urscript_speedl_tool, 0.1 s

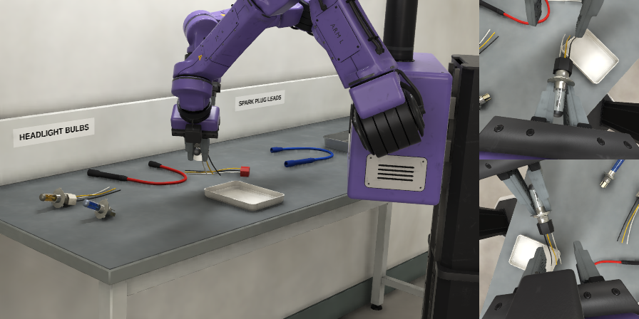R -84 367 1757, -3 97 -24, -99 0 14, 48. L -72 413 1663, 5 83 56, 100 0 -8, 19. Base. Camera 557, 1 25 97, 100 -4 0

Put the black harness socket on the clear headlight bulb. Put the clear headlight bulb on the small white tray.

speedl(in_tool([-0.181, -0.004, -0.106, 0.00, 0.00, 0.00]), a=5) # right
rq_move(124) # right
speedl(in_tool([0.118, 0.173, 0.179, 0.18, 0.22, -0.21]), a=5) # left
rq_move(255) # left
set_base([0.000, 0.000, 0.00])
